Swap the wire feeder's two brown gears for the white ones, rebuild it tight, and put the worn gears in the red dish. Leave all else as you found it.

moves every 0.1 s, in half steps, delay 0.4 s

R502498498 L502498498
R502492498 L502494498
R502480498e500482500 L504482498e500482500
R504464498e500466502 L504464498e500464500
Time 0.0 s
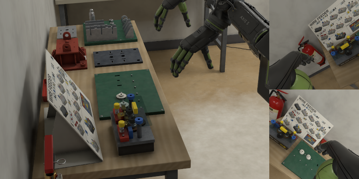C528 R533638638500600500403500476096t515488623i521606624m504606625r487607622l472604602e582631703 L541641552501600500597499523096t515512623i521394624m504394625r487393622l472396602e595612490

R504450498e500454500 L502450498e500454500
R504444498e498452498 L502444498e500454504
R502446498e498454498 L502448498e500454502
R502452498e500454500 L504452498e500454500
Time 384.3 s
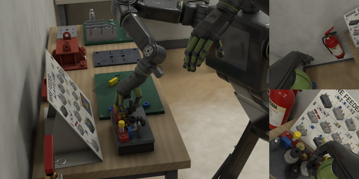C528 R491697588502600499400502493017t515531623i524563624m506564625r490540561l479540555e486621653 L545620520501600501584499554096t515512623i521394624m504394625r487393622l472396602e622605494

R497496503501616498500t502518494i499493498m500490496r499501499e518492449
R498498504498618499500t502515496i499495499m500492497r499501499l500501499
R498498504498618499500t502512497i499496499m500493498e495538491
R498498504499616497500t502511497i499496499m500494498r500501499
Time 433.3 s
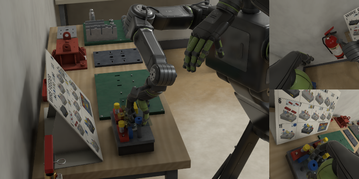C528 R499691560502600499418502557031t515524624i524569625m506570626r490540566l478539559e500618615 L545620520501600501584499554096t515512623i521394624m504394625r487393622l472396602e622605494

R502498505500386500500
R503498503498386499500
R503498503498390499500
R500498504498402499500e486502577
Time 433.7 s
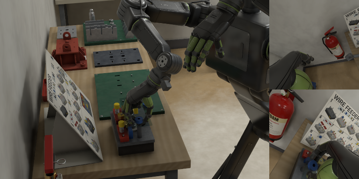C528 R500691560502600501403502476031t515524624i524569625m506570626r490540566l478539559e493615631 L545620520501600501584499554096t515512623i521394624m504394625r487393622l472396602e622605494

R500498504498414499500
R498496504497446501500
R497496501
hold
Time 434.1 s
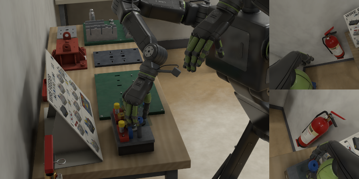C528 R501691561501600501450502413031t515524624i524569625m506570626r490540566l478539559e488615650 L545620520501600501584499554096t515512623i521394624m504394625r487393622l472396602e622605494

hold
hold
hold
R501498503499504497500t500504500i500496500m500494499
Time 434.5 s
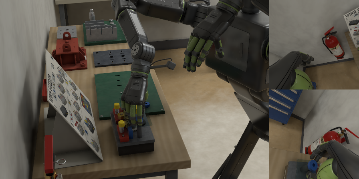C528 R501690561500600500472500404031t515524624i524569625m506570626r490540566l478539559e487615654 L545620520501600501584499554096t515512623i521394624m504394625r487393622l472396602e622605494

R501498503499508497500
R502498501500518500500m500495500
R502498501500530500500t500503500i500497500m499500500
R501498503500550500500t501503500i499499500m500497499
R501498503500570500500t502517495i498493498m500491496r500500498l501500498
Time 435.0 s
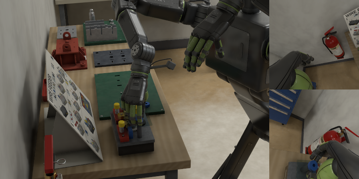C528 R500690561502600500469500405025t515527624i524567625m506567625r490540566l478539559e487616654 L545620520501600501584499554096t515512623i521394624m504394625r487393622l472396602e622605494

R502498501502590501500t503524491i498489496m500486494r500500497e516490424
R501498498503608499500t503525490i498487495l501500497
R499498497500616500500t504525490i498486495m499486494r500500497
R500496500500616500500t504528489m499486494r500500497l500500498e536506402
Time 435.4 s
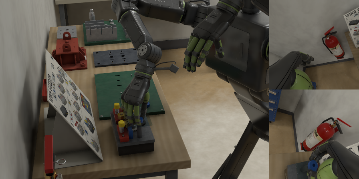C528 R500690561502600500438501421021t514530624i524565625m506566625r490540565l479539559e488616648 L545620520501600501584499554096t515512623i521394624m504394625r487393622l472396602e622605494

R500496500500616500500t505530487i498486495m499485493r500500497l500500498
R497496501503618499500t505527489i498487496m499486494r500500497l500500498
R497496501501618498500t505525490i498488496m499488495l500501498
R498496504501616498500t504523492i498489497r500501497l500501498e533526440
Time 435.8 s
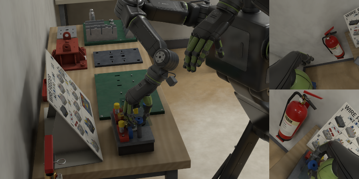C528 R500691560502600500400502491018t514531623i523564624m506564625r490540562l479539556e493615628 L545620520501600501584499554096t515512623i521394624m504394625r487393622l472396602e622605494

R498496504501616498500t504520493i499490497m500490496l500501498e523550453
R498498506501616498500t503519493i499490497l500501498
R499498506501616498500t503517494i499491497m500491496r499501499e518538469
R499498506500616500500t502516495m500492497l500501499e516514479
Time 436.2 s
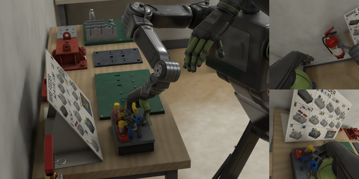C528 R499691560502600499429502570018t514531623i523564625m505564625r490540559l479540553e500621614 L545620520501600501584499554096t515512623i521394624m504394625r487393622l472396602e622605494

R501498507500616500500r500501499
R501498507498614499500t502517494r500502499
R501498507499614497500t502520493i498490497m500490497
R502498505499616497500
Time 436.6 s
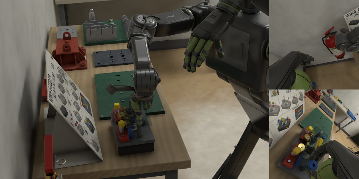C528 R499691560501600499507501600019t515530623i524564625m506564625r490541557l478541551e504629608 L545620519501600501584499554096t515512623i521394624m504394625r487393622l472396602e622605494

R502498505500616500500t503523492i498488497m500489496e455502570
R504498506500616500500
R504498506498616499500t503522493i499489497
R503498503498616499500t503520494i499491497m500491497
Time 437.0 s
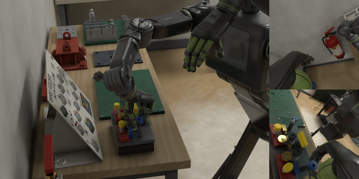C528 R499691560501600498580500560019t514530623i523564624m506564625r490543556l478542551e498633614 L545620520501600501584499554096t515512623i521394624m504394625r487393622l472396602e622605494

R503498503498616499500t503517495i499493498m500492497
R503498503498614499500t503515496i499494498m500493498e480464601
R503498503498610499500t503513497i499495499m499494498
R503500503497602501500t503511497
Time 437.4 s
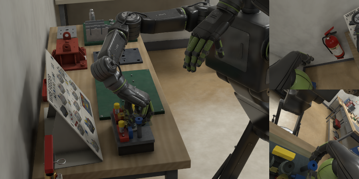C528 R499690561500600500598500479019t513530624i524563625m506564625r490543556l478542551e488631635 L545620520501600501584499554096t515512623i521394624m504394625r487393622l472396602e622605494

R503498503497572501500t503510497m500495498
R503498503498532499500t502509498i499495499
Rt502508498i499496498m500495498
R503498503497500501500
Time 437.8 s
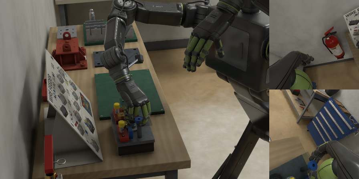C528 R500690561500600500552500415019t514530624i524564625m506564626r490543556l478542551e486621652 L545620520501600501584499554096t515512623i521394624m504394625r487393622l472396602e622605494

Rt503505499i499498499m500497499
R503498503t503508498i499496499m500496499r500500501
Rt503511497i499494499m500494498
Rt503512497
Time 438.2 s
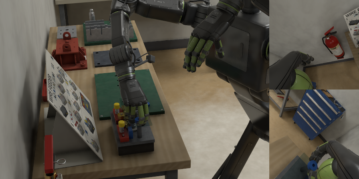C528 R500690561501600500539499408020t514529624i524564625m506564625r490543556l478542551e487617653 L545620520501600501584499554096t515512623i521394624m504394625r487393622l472396602e622605494

R503498503500498500500t502509498i499496499m500496499r500500499
R503498503502492501500t500502500i500499500m500499500
R503498503502478501500t500498500i500502500m500502500r500500499
R501500503499444502500t500496500i500504500m500504500
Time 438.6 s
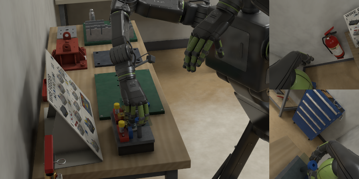C528 R500690561501600499540499408020t514529624i524564625m506564626r490543557l478542551e487617654 L545620520501600501584499554096t515512623i521394624m504394625r487393622l472396602e622605494

R501500503499414502500t500496500i500504500m500504500
R498498504500398500500
R499498502500390500500m500502500r500500503l500499501
R500498500500386500500t501499500i500501500m500501499r500499504l501498505
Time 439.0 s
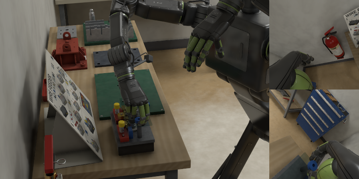C528 R500690561500600500558500418024t514527624i524566625m506567626r490543556l478542551e486622652 L545620520501600501584499554096t515512623i521394624m504394625r487393622l472396602e622605494

R500498500499386502500r500498507l500498504
R500496500499386502500r500499504l501498504
R499498502501384503500r500501503l501498503
R499498502501384503500r500500502
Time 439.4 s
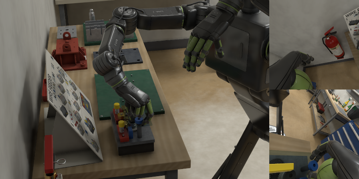C528 R499691561501600498599499484030t514525624i524569625m506570626r490542558l478541553e488632634 L545620520501600501584499554096t515512623i521394624m504394625r487393622l472396602e622605494

R499498502500386504500l500500502
R499496502500386504500r500499502
R499496502500384504500
R499498502500384504500l500501501
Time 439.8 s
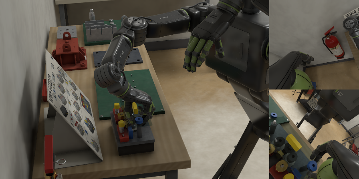C528 R499691560502600497577500564031t515524624i524569625m506570625r490542563l479538557e498633614 L545620520501600501584499554096t515512623i521394624m504394625r487393622l472396602e622605494

R499498502498386504500r500499501e497484503
R499498502499386502500
R500498500499386502500
R502496501499386502500
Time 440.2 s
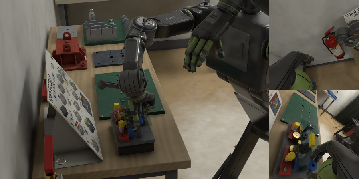C528 R499691560502600498503502600031t515524624i524569625m506570625r490541565l479539559e503629608 L545620520501600501584499554096t515512623i521394624m504394625r487393622l472396602e622605494

R504496502499386502500
R503498503499386502500
R503498503500386500500
R503498503500386500500
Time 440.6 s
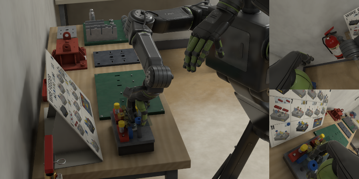C528 R499691560502600499427502568031t515524624i524569625m506570625r490540566l479539559e500623614 L545620520501600501584499554096t515512623i521394624m504394625r487393622l472396602e622605494

R503498503500386500500
R502498505498386499500
R502498505498386499500
R502498505497396501500
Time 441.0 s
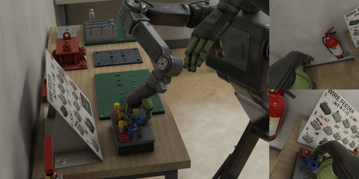C528 R500691560502600501400502491031t515524624i524569625m506570625r490540566l479539559e493617628 L545620520501600501584499554096t515512623i521394624m504394625r487393622l472396602e622605494

R500498504497406501500
R500498504498422499500e495500546
R497496501498456499500
R497496501498486499500
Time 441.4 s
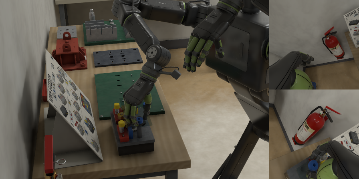C528 R501691560501600501439501421031t515524624i524569625m506570625r490540566l479539559e487618648 L545620520501600501584499554096t515512623i521394624m504394625r487393622l472396602e622605494

hold
R501500503
hold
hold
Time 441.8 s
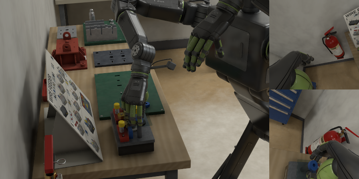C528 R501690561501600500472500404031t515524624i524569625m506570625r490540566l479539559e487617654 L545620520501600501584499554096t515512623i521394624m504394625r487393622l472396602e622605494

R501500503
hold
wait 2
R501496503500504500500t500504500i500495500m500495500
R501494503500508500500
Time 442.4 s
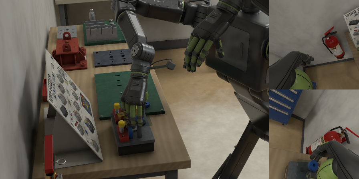C528 R501691561501600500472500404031t515524624i524569625m506570625r490540566l479539559e487618654 L545620520501600501584499554096t515512623i521394624m504394625r487393622l472396602e622605494

R502494501500518500500t500504500i500494500
R502498501500530500500t500504500m500501500
R502498501500550500500t501500500i500498500m500499500
R502498501500570500500t502517495i498491497m500490497r500500499l500500499
R500500500500592500500t504533486i497483493m499482492r500500497l501500497e515492426
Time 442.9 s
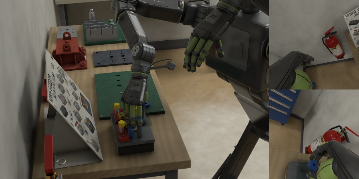C528 R501691561501600500468500405024t515528624i524566626m506567625r490540566l479539559e487617654 L545620520501600501584499554096t515512623i521394624m504394625r487393622l472396602e622605494

R500500500501606498500t505538481i497480491m499479490
R497498501501614498500t504534484i497482493m499482491r500500497l501501497
R497498503502616501500m500481492r500500497l501500498
R498498504502618501500t503530487i497485495m500483493r500500497l500500498
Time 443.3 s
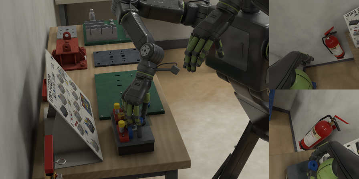C528 R501691560502600500432501427018t515531624i524563625m506566625r490540565l478539559e488617644 L545620520501600501584499554096t515512623i521394624m504394625r487393622l472396602e622605494

R498498504501616498500t502527489i498486495m499485494r500500497l500500498
R498498506501616498500t502522491i498489496m498487495r500500497l500500498e537518429
R499498506501616498500t501517494i498491497m499489496l500501498e541506435
R502498505500616500500t501514496i499493498m500491497r499501498l500501498e525544452
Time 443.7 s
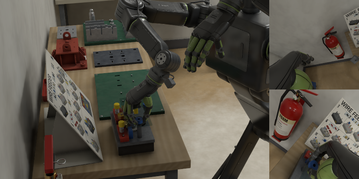C528 R500691560502600500400502502016t516532623i523562625m507565625r491540561l479540555e495619624 L545620519501600501584499554096t515512623i521394624m504394625r487393622l472396602e622605494

R501498507500616500500t500513496i499494498m500492497
R500500509501614498500t500512497l500501499e517534470
R501500507501616498500m500493497r500501499e517514477
R504498506500616500500t500516495i499494498m500492497l500501499
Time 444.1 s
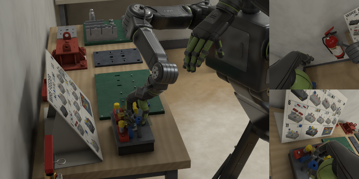C528 R499691560502600499437502578017t516532624i524562625m506565625r491540558l479540553e501625611 L545620519501600501584499554096t515512623i521394624m504394625r487393622l472396602e622605494

R504500506498614499500t500519494i499493498m500491497r500501499
R504500506498616499500r500502499
R504500506499614497500
R505500504498616499500t500518494e453504569
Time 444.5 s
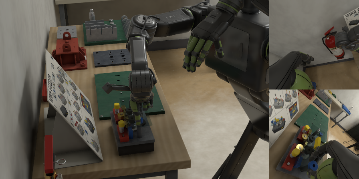C528 R498691560501600499518501598018t516530624i524561625m506564625r490541557l478541551e503630608 L545620520501600501584499554096t515512623i521394624m504394625r487393622l472396602e622605494

R505500504498616499500
R503500503498618499500t501516495i499494499m499492497
R503500503498618499500
R504500502498616499500i499495498
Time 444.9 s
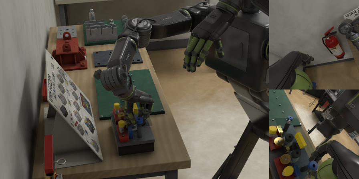C528 R499691561501600499586500552017t515530624i524561625m507564625r490543556l478542551e496633618 L545620520501600501584499554096t515512623i521394624m504394625r487393622l472396602e622605494

R502500501498616499500t502514495i499496498m500492497e480466601
R500500500498608499500t503513496i499497499m500493497
R501498498498600499500t505514496m500491497
R499498497498574499500t507519494i498495498m499487495
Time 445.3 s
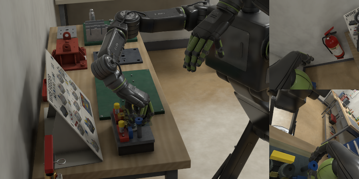C528 R500691561499600500595500468017t514530624i524560625m506565625r490543556l478542551e486630641 L545620520501600501584499554096t515512623i521394624m504394625r487393622l472396602e622605494

R498498499496536498500t510521493i498494497m499486494
Ri498493498m499485494
Rt512521493
Rt512522493i498493498
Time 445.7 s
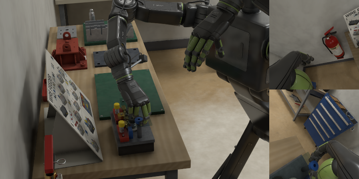C528 R500691561500600500547500412017t509531623i524560625m507567626r490543556l478542551e487619653 L545620520501600501584499554096t515512623i521394624m504394625r487393622l472396602e622605494

Rt506511498i499497499m499493498
Rt500499500i500500499m500501500
Rt500498500i500503500m500502500
Rt500496500i500505500m500504500
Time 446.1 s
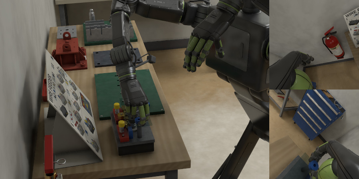C528 R501691561501600499540499408017t509531623i525559625m507567626r490543556l478542551e487618654 L545620520501600501584499554096t515512623i521394624m504394625r487393622l472396602e622605494

Rt501496500m500504500
Ri499503500m500502500
hold
R503496503
R503486503
R504468502i500502500r500500501l500500501
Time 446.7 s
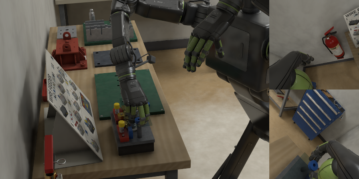C528 R500691561501600499539499408026t509527623i525565625m507571626r490543556l478542551e487618654 L545620520501600501584499554096t515512623i521394624m504394625r487393622l472396602e622605494

R503460508500492500500t501499500m500499500r500499502
R503462519500482500500t503499500i500502500r500498503l500498503
R504472537500464500500t504499501i500502501r500497504l500499503
R505482559500444500500t504499501r500499506l501498505
